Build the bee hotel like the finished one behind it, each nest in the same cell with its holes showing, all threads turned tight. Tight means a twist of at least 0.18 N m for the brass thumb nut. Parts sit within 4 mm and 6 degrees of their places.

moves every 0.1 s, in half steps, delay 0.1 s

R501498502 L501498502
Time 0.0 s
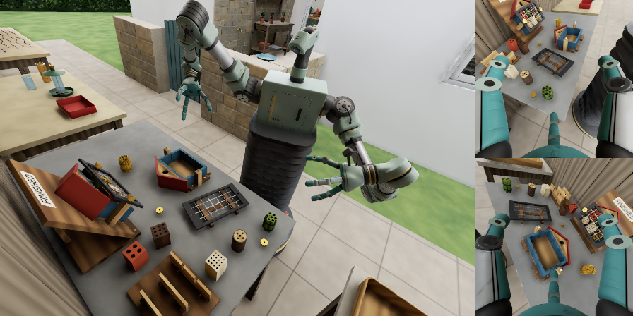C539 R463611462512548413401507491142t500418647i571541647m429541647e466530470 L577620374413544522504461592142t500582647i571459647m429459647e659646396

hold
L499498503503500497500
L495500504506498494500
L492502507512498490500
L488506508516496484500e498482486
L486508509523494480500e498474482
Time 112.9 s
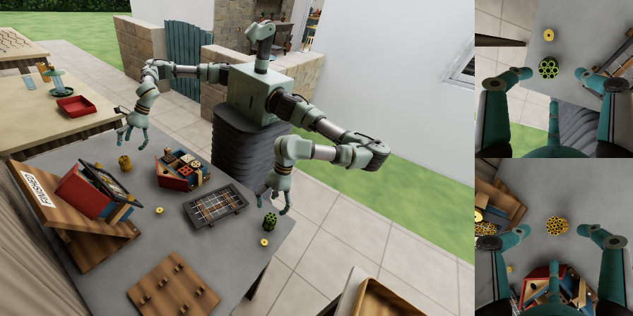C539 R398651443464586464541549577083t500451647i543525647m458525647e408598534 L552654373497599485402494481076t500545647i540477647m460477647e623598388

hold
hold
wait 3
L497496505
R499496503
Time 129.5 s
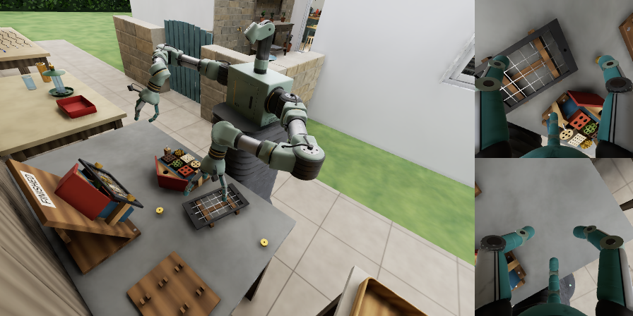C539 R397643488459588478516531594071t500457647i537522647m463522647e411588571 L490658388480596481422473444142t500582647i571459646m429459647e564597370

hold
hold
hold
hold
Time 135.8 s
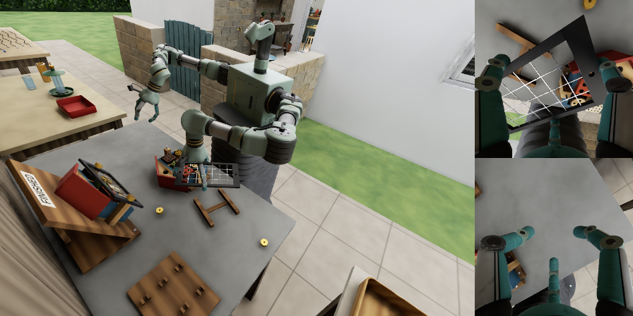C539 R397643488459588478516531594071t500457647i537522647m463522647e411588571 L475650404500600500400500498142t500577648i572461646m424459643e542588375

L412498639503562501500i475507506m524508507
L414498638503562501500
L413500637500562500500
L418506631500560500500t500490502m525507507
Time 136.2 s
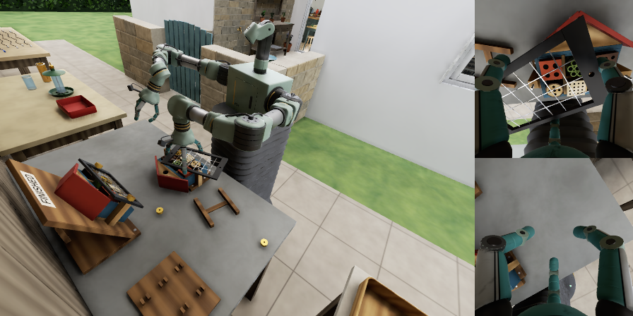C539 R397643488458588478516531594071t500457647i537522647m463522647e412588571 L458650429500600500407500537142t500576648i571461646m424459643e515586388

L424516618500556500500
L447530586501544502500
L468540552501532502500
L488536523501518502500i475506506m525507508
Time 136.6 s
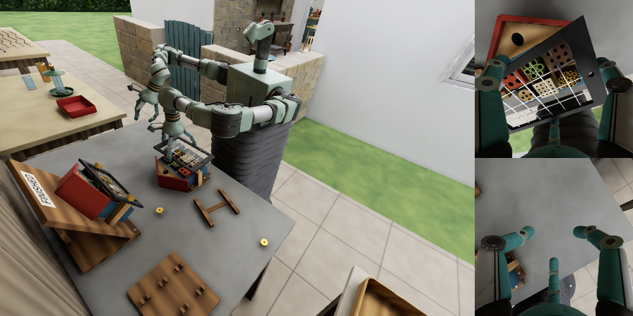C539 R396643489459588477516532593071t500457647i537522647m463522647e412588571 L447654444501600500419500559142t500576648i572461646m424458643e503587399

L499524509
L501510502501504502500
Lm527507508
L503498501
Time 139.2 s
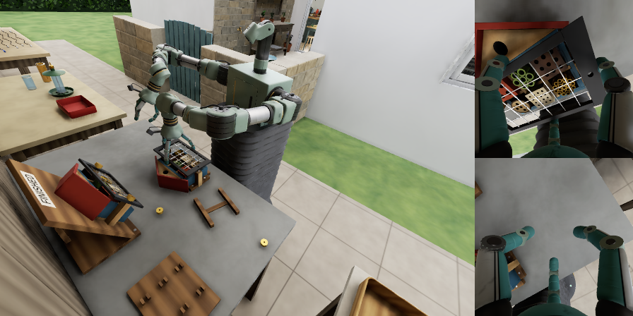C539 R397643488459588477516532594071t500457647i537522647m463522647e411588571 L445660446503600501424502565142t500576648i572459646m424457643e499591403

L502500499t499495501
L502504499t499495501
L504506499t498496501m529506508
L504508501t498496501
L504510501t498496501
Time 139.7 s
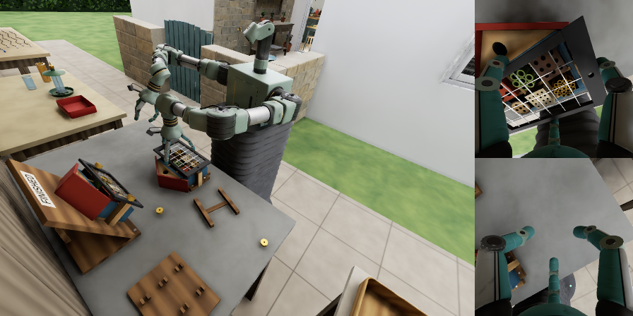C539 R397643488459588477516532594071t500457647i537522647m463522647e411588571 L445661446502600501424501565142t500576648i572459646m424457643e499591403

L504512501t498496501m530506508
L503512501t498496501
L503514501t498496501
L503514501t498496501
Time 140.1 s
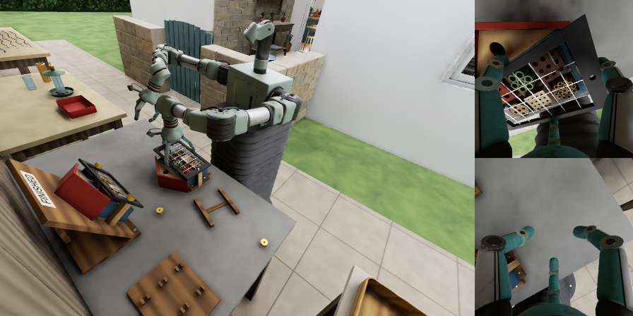C539 R397643488459588477516532594071t500457647i537522647m463522647e411588571 L445662446502600501424501565142t500576648i572459646m424456643e499592403

L502498499500500500500t498497501i472505506
L504496499t498497501
Lt498497501
Lt498497501
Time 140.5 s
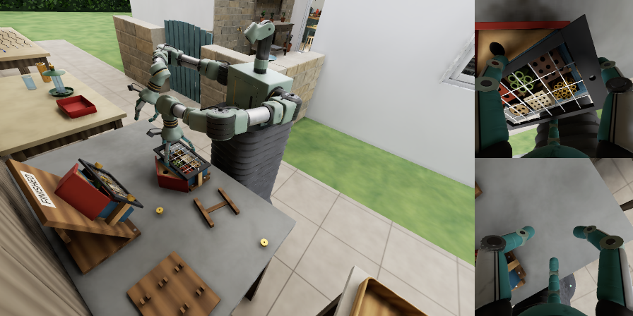C539 R397643489459588477516532594071t500457647i537522647m463522647e411588571 L445662446503600500424502565142t500576648i572459645m424456643e498592403

Lt498497501
Lt498497501
L502498499500500500500t498497501
L504490499t498497501
L504478501t498497501
L504466501t498497501
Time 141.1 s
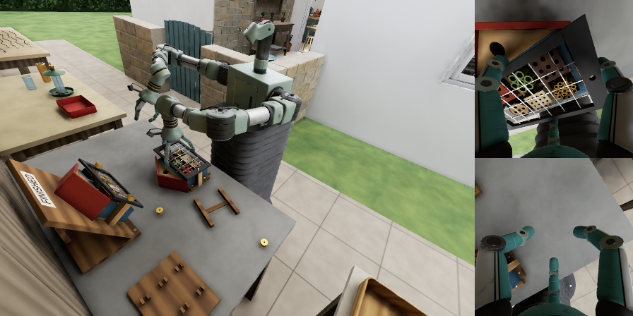C539 R397643488459588477516532594071t500457647i537522647m463522647e411588571 L445662446503600500424502564142t500576648i572459645m424456643e499592403

L503460501t498497501
L502466499t498497501
Lt498497501
Lt498497501
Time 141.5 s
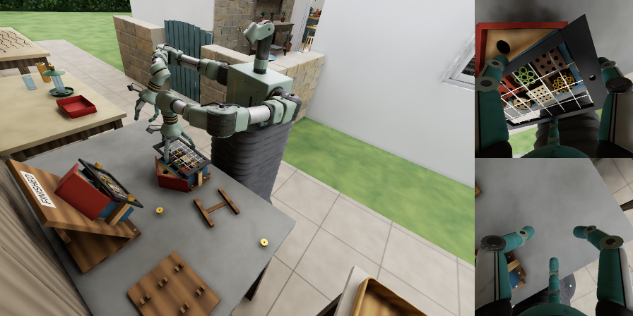C539 R397643488459588477516532594071t500457647i537522647m463522647e411588571 L445657446503600500424502565142t500576648i572459645m424456643e499588403

Lt498497501
Lt498497501
L504496501t498497501
L504498501497500499500t498497501
L502502499492498496500t498497501
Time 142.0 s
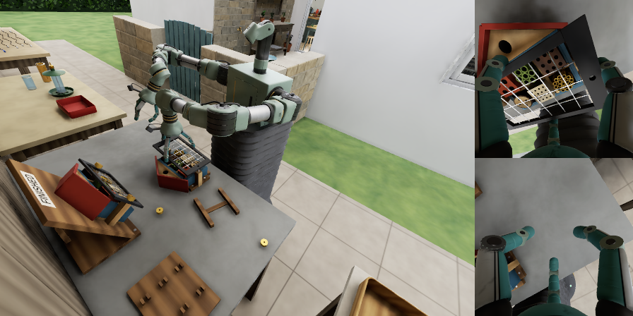C539 R397643488459588478516531594071t500457647i537522647m463522647e411588571 L445656446503600500424502565142t500576648i572459645m424456643e499588403

L502506499487498492500t498497501
L502510499487498492500t498497501
L502512499t498497501
L502512499t498497501
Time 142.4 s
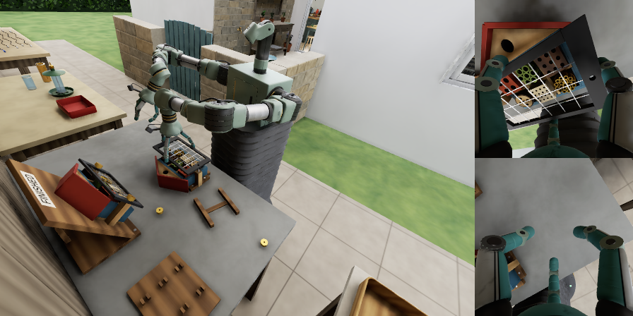C539 R397643489459588477516532594071t500457647i537522647m463522647e411588571 L445658446507600495423509563142t500576648i572459645m424456643e497587406

L504514499t498497501
L504514499t498497501
L504512501t498497501
L503510501t498497501
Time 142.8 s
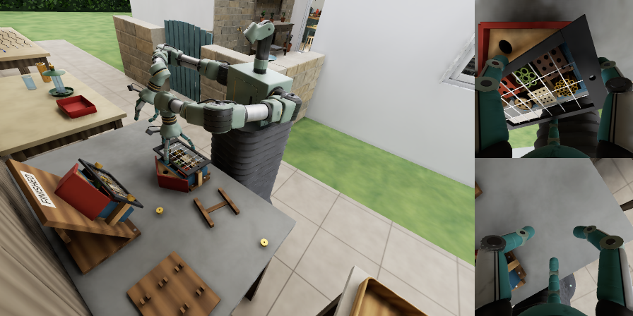C539 R397643488459588478516531594071t500457647i537522647m463522647e411588571 L445660446507600494423510563142t500576648i572459645m424456643e496588407

L503508501t498497501
L504510499t498497501
L504510499t498497501
L504512499t498497501
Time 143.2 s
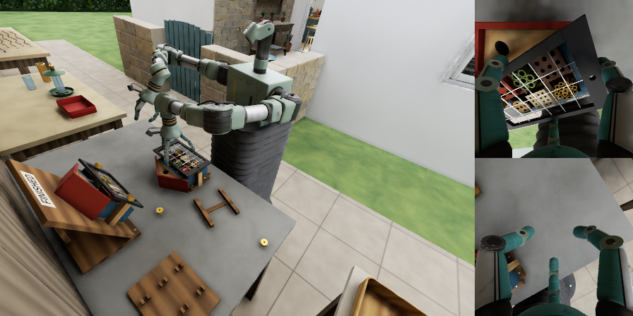C539 R397643489459588477516532594071t500457647i537522647m463522647e411588571 L445662446507600494423509563142t500577648i572459645m424456643e496590407

L504512499t498497501
L504512499t498497501
L504510499t498497501
L504508499t498497501
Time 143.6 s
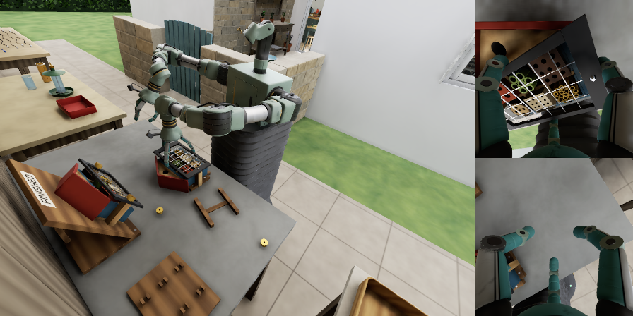C539 R397643489459588477516532594071t500457647i537522647m463522647e411588571 L445664446507600494423509563142t500577648i572459645m424456643e496591407

Lt498497501m530507508
Lt498497501
Lt498497501
Lt498496501
Lt498496501i471506507
Lt498497501i476509507m525510508
Lt499499501i489503504m512503505
Lt500501500i500499500m500499500
L503496501t500501501i501498500m499498499
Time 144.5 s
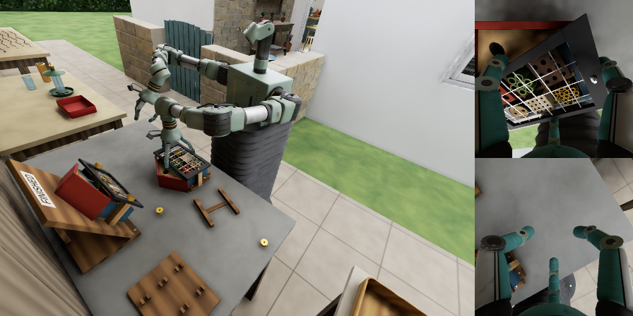C539 R397643489459588477516532594071t500457647i537522647m463522647e411588571 L445665446507600494423510563142t500578647i573460646m424457643e495592407

L503494501t500502499i502498499m498498498
L503488501t500503498i502498498m498498497
L504482501t500512492i508494493m491494492
L504470501t500515491i510493492m489493492
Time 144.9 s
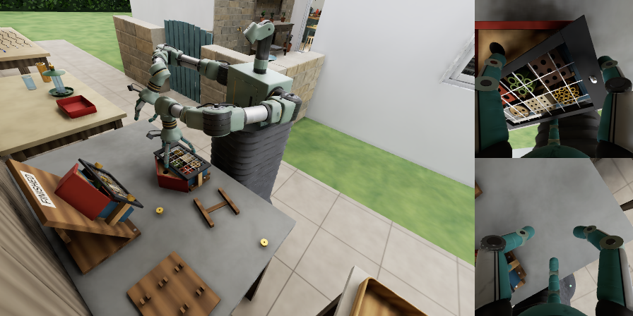C539 R397643488459588477516531594071t500457647i537522647m463522647e411588571 L445665446507600494423510563142t500582646i576457644m421454640e495591407

L504458499t500512493i507495494m493496495
L502448499t500506496m499500499
L502446499m503502502
L503456501t500501500m503502503
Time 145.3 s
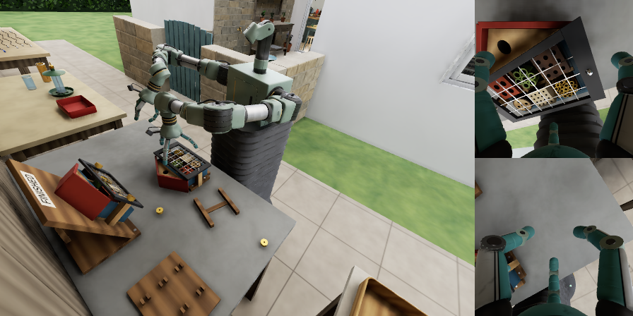C539 R397643488459588477516532594071t500457647i537522647m463522647e411588571 L445660446507600494423510563142t500596638i584452637m413449634e496588407

hold
hold
L504496499
hold
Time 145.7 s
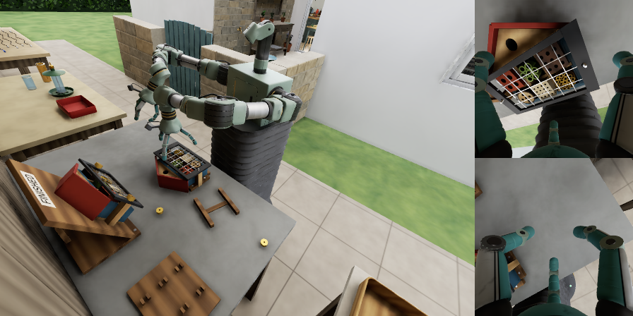C539 R397643489459588477516532594071t500457647i537522647m463522647e411588571 L445654446507600494423510563142t500597637i584451637m416451637e496584407

hold
L505486482497478509500t500493505i495503504m507504505
L508476464495458518500t500487508i490506508m512507509
L511472448495444529500t500487508i490506508m511507508
L515476441497440537500t500489504i490506506m511507505e557510434
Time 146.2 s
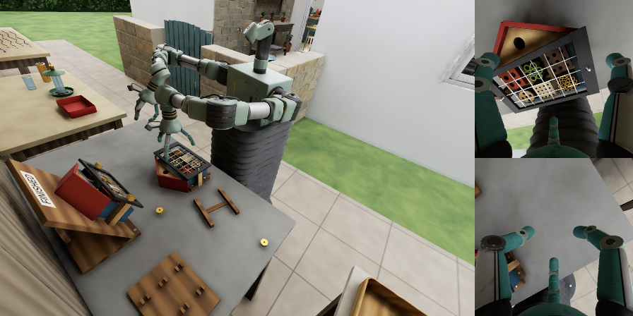C539 R397643489459588477516532593071t500457647i537522647m463522647e411588571 L445652443503600493415506552142t500588644i578455642m423456643e498583405

L514482439498440540500t500492502i489506504m512507502e560518433
L514486439501440544500i490506502e566528431
L512490439505440542500t500497500i490506501m511506500
L512494438508442544500t500496500i489506500m510506500
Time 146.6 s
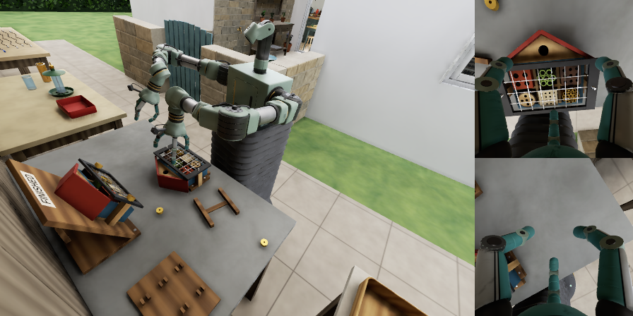C539 R397643488459588477516532594071t500457647i537522647m463522647e411588571 L447650433483598489403486521135t500578647i565462647m437464647e508585394

L512496438511442541500t500491500i490506500m510506500
L513498435513440540500t500490500i490506500m510506500
L512498433516440537500t500491500i490506500m511506500
L512498431517438534500t500492500i490506500m511506500
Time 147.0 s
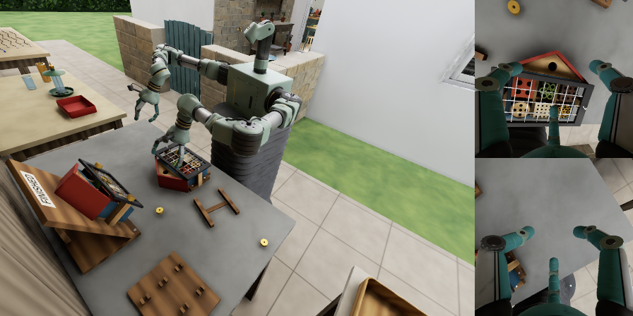C539 R397643488459588477516532594071t500457647i537522647m463522647e411588571 L448649422465593486408463488108t500567647i553470647m450471647e519591385

L511500429519436526500t500492500i490506500m511506500
L511502427520434517500t500491500i490506500m510506500
L511508427522432510500t500491500i490506500m504502500
L511516427523432505500t500490500i496502500m504502500
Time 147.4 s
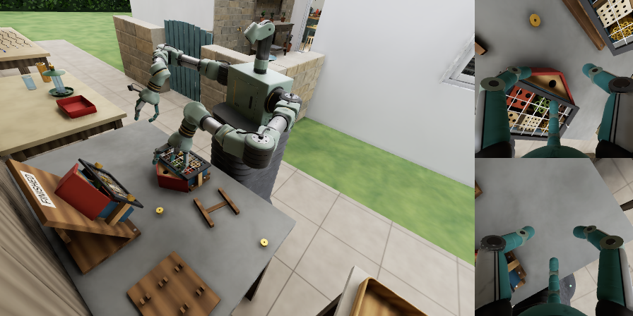C539 R397643488459588477516532594071t500457647i537522647m463522647e412588571 L449650411458589481425454453082t500557647i541477647m462478647e529598379

L509522430525432505500t500490500i495502500m504502500
L510530432523432505500t500490500i496502500
L509534434522432510500t500499500i497502500
L510540438521432514500t500494499i490506498m510506498
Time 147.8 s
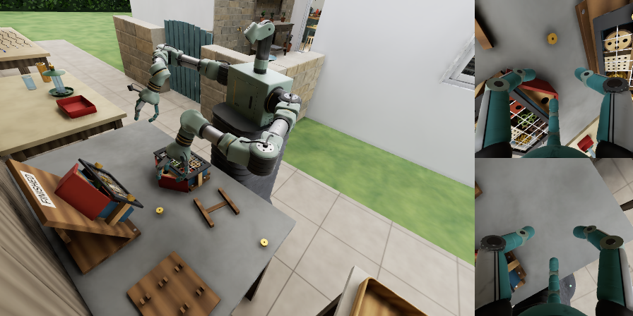C539 R397643488459588477516531594071t500457647i537522647m463522647e412588571 L451654399463590478451461422067t500545647i535480647m466480647e533603378

L508544441521432521500t500498500i499501500m501501500
L510546444522434524500t500491499i492504498m507504498e530556497
L509546449521438527500t500497500i504498501m496497501e536548495
L508542453519444527500
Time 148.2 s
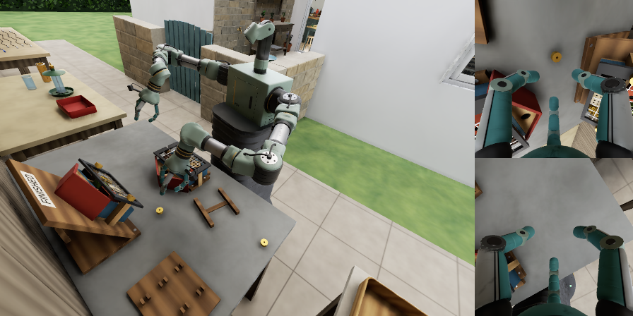C539 R397643488459588477516531594071t500457647i537522647m463522647e412588571 L452661389463589475488468406054t500539646i529483646m471483646e538612377

L507530468513462521500m495497501
hold
L503502495
L502498499500498500500
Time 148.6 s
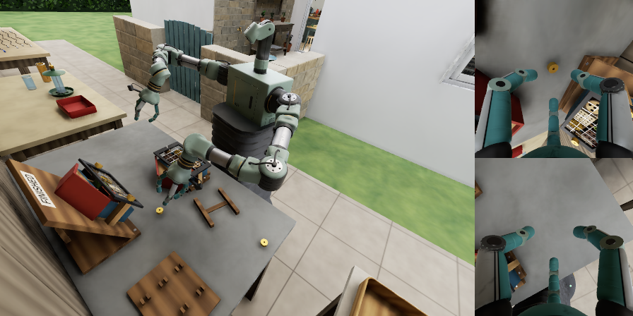C539 R397643488458588478516531594071t500457647i537522647m463522647e412588571 L452666384458587473511475404062t500539646i534481647m467480647e543618376

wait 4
L503498501
hold
hold
L487512493510500484500t500495500i495503500m504503500
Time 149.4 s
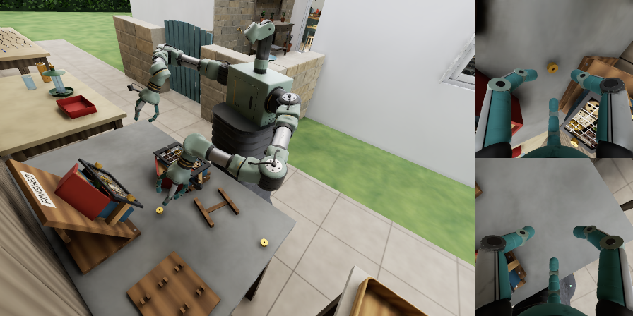C539 R397643488459588478516531594071t500457647i537522647m463522647e412588571 L452666384459587473511475404062t500539646i534481647m466480647e543618376

L476526484521500468500
L464536478529500453500t500495500i495503500m504503500
L461540477534500449500t500495500i495503500m504502500
L464540480533500452500t500495500i495503500m504502500
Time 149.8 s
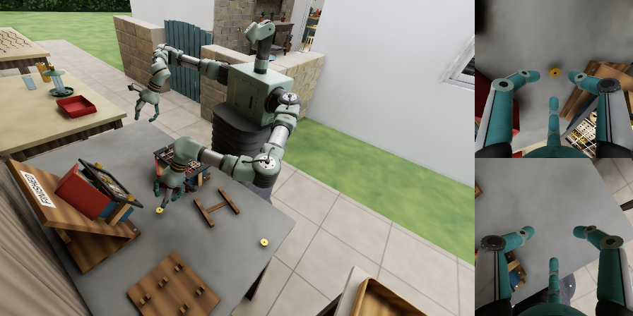C539 R397643488458588478516531594071t500457647i537522647m463522647e412588571 L450670382471594481509482402052t500534646i529483647m470483647e535616378

L472540484530500455500t500495500i495503500m504502500
L482542489521500466500t500496500i495503500m504502500
L492542494t500496500i495503500m504502500
L499536498t500496500i495503500m504502500
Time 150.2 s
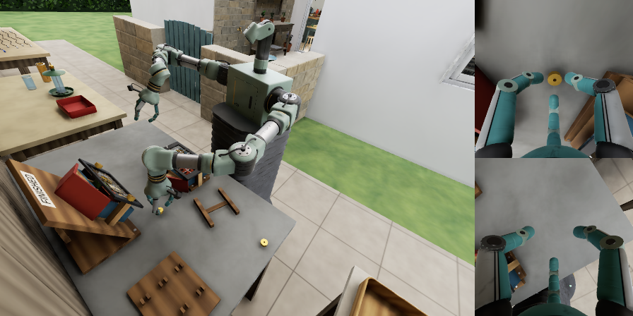C539 R397643488459588478516531594071t500457647i537522647m463522647e411588571 L444678380497600498506498400040t500528646i523487647m474485647e517613388

L504524499t500496500i495503500m504503500
Lt500496500i495503500m504503500
L504500499t500496500i495503499m504503500
Lt500496500i495503499m504502500
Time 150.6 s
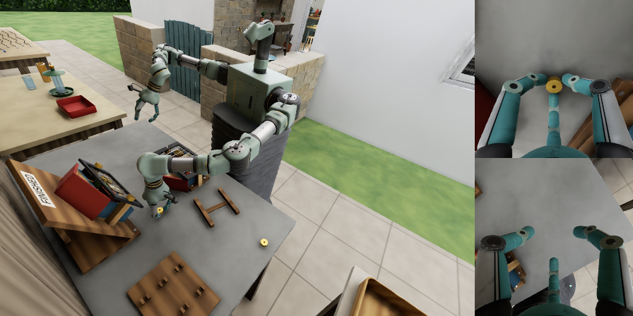C539 R397643488458588477516532594071t500457647i537522647m463522647e412588571 L444682380500600500506500400029t500523646i518490647m479488647e514615390

Lt500496500i495503500m505502500
Lt500501500i499500500m505502500
Lt500499499i498501499m501501499
Lt500493497i492505495m507504496
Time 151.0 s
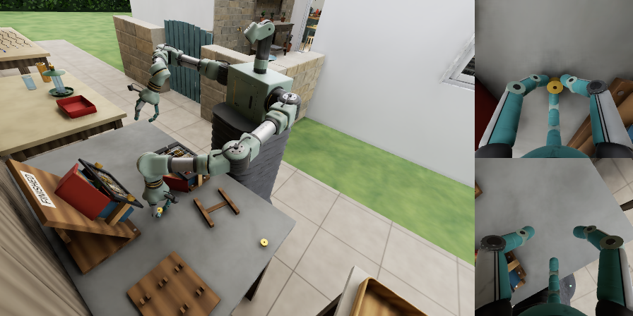C539 R397643489459588477516532594071t500457647i537522647m463522647e412588571 L444682379500600500506500400023t500521647i515491647m483490647e514615390

Lt500488495i486508492m512507493
Lt500486494i483510490m515509491
L504494501i484510491m515509492
L504484501i485510491
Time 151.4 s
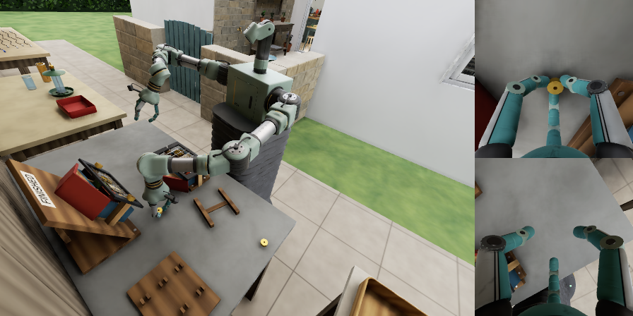C539 R397643488459588478516531594071t500457647i537522647m463522647e412588571 L444683379500600500506500400020t500520646i513491646m484491646e514615390

L504460501
L502430499500504500500
L502392499500514500500
L503368510502524499500
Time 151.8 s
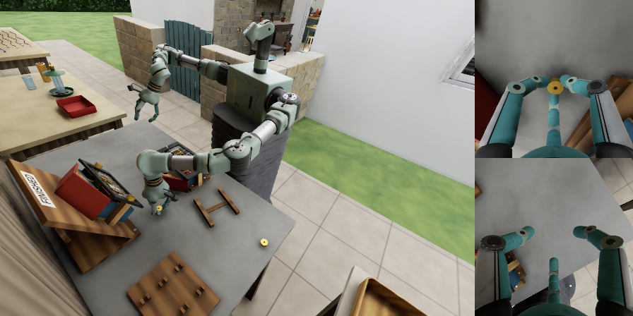C539 R397643488459588478516531594071t500457647i537522647m463522647e412588571 L444678379500600499506499400020t500520646i513492646m484491646e514612389

L500362540502532499500i486511491
L497378576502536499500
L492416614500536500500
L488450640500536500500
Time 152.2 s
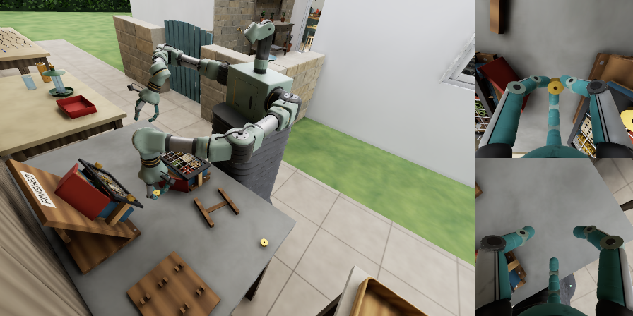C539 R397643488458588478516531594071t500457647i537522647m463522647e412588571 L444658384500600500490500400020t500520646i513492646m485491646e514599388

L486478655500536500500
L486490660502536499500
L486494662502536499500
L487496659503536501500e444512554
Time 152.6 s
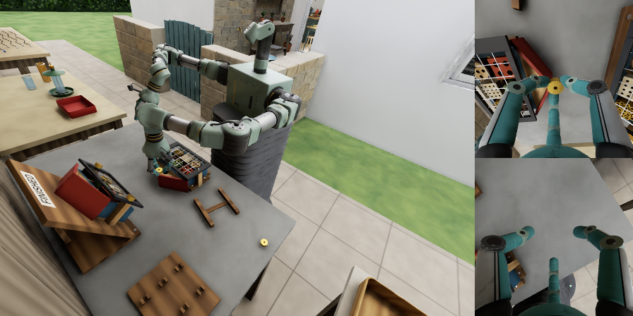C539 R397643489459588477516532594071t500457647i537522647m463522647e412588571 L441652408500600500470500405020t500520646i513492646m485491646e510596392

L488496661501538502500
L487498659501538502500t500486494i486511492m513509493
L488498653500536500500
L489500638500532500500
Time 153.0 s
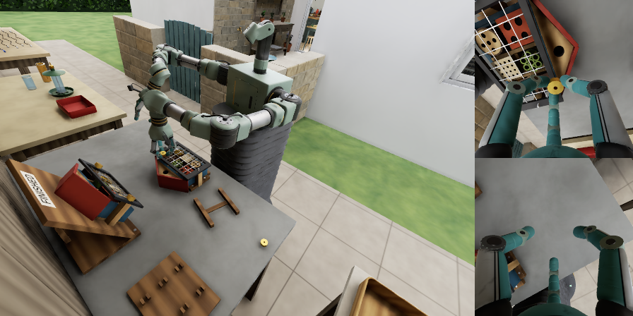C539 R397643488459588478516531594071t500457647i537522647m463522647e411588571 L438651434500600500451500413020t500520646i514492646m485491646e500596401

L492508607500524500500
L496514575500516500500
L499514542502510499500
hold
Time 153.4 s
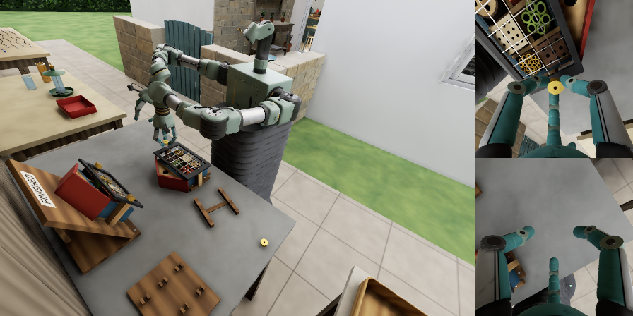C539 R397643489459588477516532593071t500457647i537522647m463522647e411588571 L435653453500600499438500422020t500520646i514492646m484491646e492597412

L502502508
Li486512491
hold
hold
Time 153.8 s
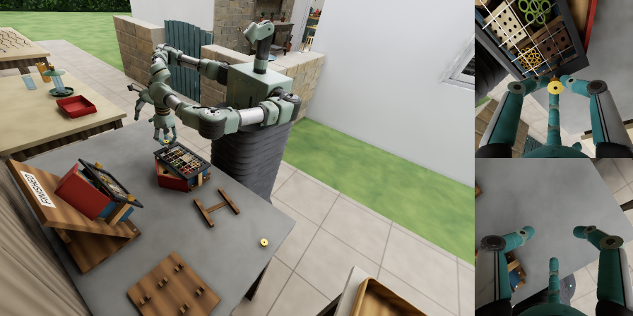C539 R397643488459588478516531594071t500457647i537522647m463522647e411588571 L435654456500600500436501423020t500520646i514492646m484491646e491598413

hold
L504500499
L504504499
L505510496
L506512498
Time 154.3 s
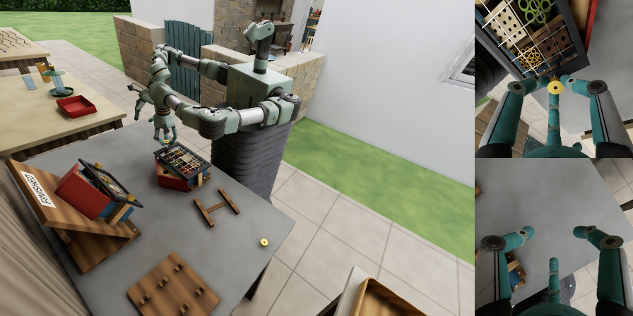C539 R397643488459588477516532594071t500457647i537522647m463522647e411588571 L435655456500600500436501423020t500520646i514492646m485491646e491599413

L504510499499500503500
L504510499
L502508499
L504510499500500500500i486512491m512510493
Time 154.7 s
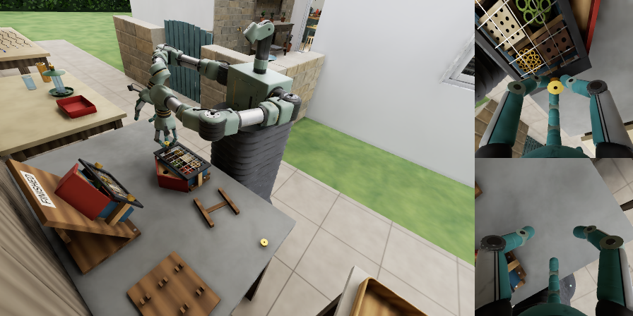C539 R397643488459588477516531594071t500457647i537522647m463522647e411588571 L435657456500600500436500423020t500520646i514492646m485491646e491600413

L503510501
hold
hold
hold
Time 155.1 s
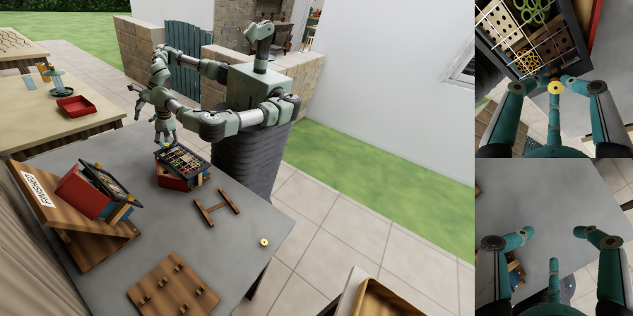C539 R397643488459588477516532594071t500457647i537522647m463522647e411588571 L435659456500600500436500423020t500520646i514493646m484492646e491601413

Lt500491496i492508495m508506496
Lt500498499i499501499m501501499
L504496499t500501500i501499500m499499500
L504490499t500502500i502499500m498499500
L504466499t500503500i503499500m497499500
L509442495499498503500t500506500i508496500m495497500
L536426474497490516500t500514500i515491500m488493500
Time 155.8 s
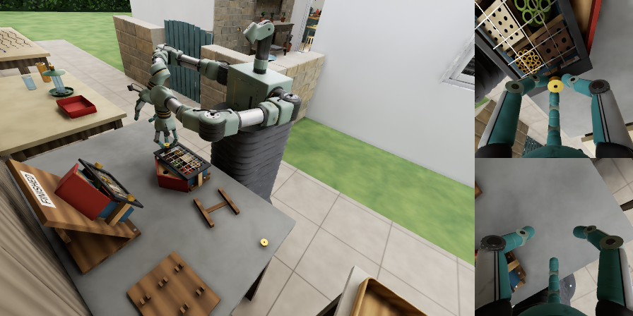C539 R397643488459588478516531594071t500457647i537522647m463522647e411588571 L435656456500600500436500423027t500524647i517491646m481490646e491600413

L567430447495480529500t500514500i516490500m486491500e566480410
L593450424494474546500e599510376
L605472414495472556500
L614490409495472558500
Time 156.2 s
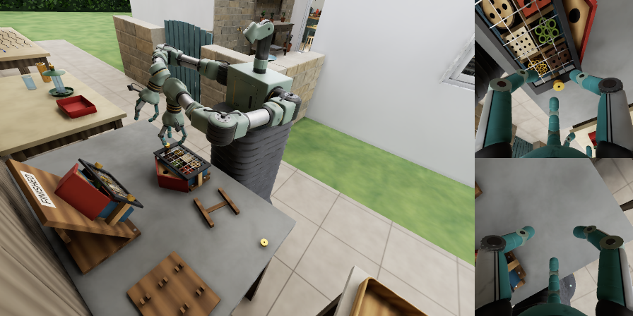C539 R397643489459588477516532593071t500457647i537522647m463522647e411588571 L444646448483598496446487417059t500538647i532481647m468482646e500596401

L620496408496472554500
L623498404497472537500
L624498402498470520500
L624498400501468497500
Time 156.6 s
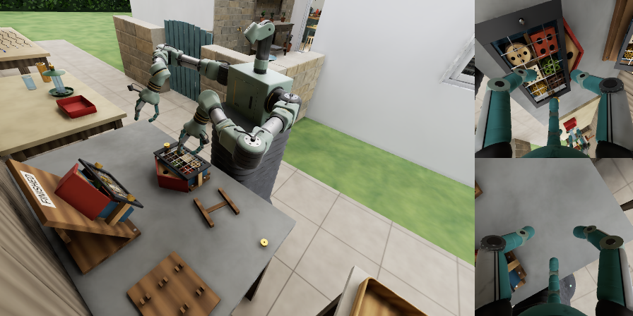C539 R397643488459588477516532594071t500457647i537522647m463522647e412588571 L463645432457590488466472410062t500539647i534480646m466481646e523601383

L623498398503468484500
L620498397507468475500
L620498395508468472500
L620498395507468477500
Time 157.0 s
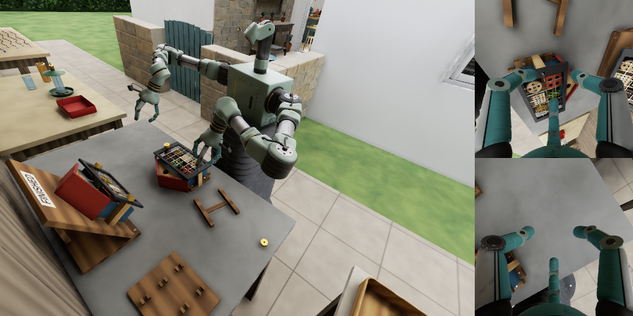C539 R397643488459588477516532594071t500457647i537522647m463522647e412588571 L483646415467593483480476405062t500539647i534480646m466481646e545601373

L622496394506466479500
L622496396503466484500
L622498396503466489500
L620498397498468494500
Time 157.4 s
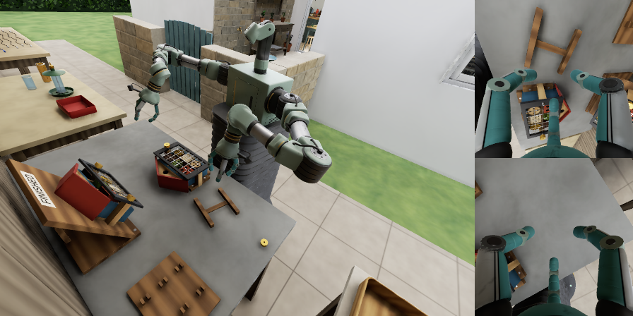C539 R397643488459588477516531594071t500457647i537522647m463522647e412588571 L503646398480596482496481402062t500539647i534480646m466481646e569599370

L621500399495468497500
L621506399489468499500
L620518401484466501500
L615540405477466501500
